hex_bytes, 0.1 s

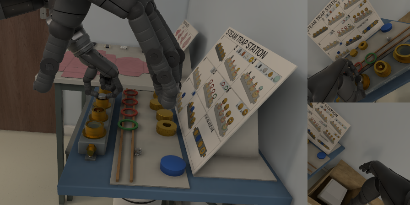R -37 103 261, 0 100 0, 99 0 12, 96, tips 15 -12 123, 21 106 124, 4 106 125, -13 107 122, -28 104 102. L -109 330 725, 0 100 0, -100 0 -5, 9, tips 18 -29 106, 18 -64 108, 6 -44 68, -10 -41 61, -22 -40 55. Base. Camera 386, 5 41 91, 99 -11 0

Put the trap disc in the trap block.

8008008008008008000008008008008008008008008008008008008008008008007F9804806800800800EB6800800800800800800800800800800800800800800800800800800
